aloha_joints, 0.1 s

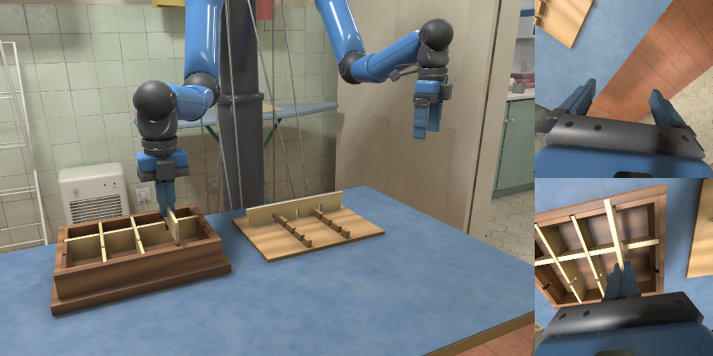R joints 42 14 86 -1 -101 -31, 400 -511 932, -2 1 -100, 21 98 0, 5. L joints -12 27 85 0 -112 28, 575 111 1037, 0 0 -100, -28 96 0, 94. Torso joints 817. Camera 1163 -796 1252, -77 55 -31, 59 81 -3
[-0.208, 0.472, 1.488, -0.001, -1.959, 0.488, 1.00, 0.740, 0.238, 1.509, -0.010, -1.770, -0.534, 0.05, 0.817]

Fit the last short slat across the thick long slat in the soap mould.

[-0.208, 0.472, 1.487, -0.001, -1.959, 0.488, 1.00, 0.740, 0.234, 1.482, -0.010, -1.738, -0.534, 0.00, 0.817]
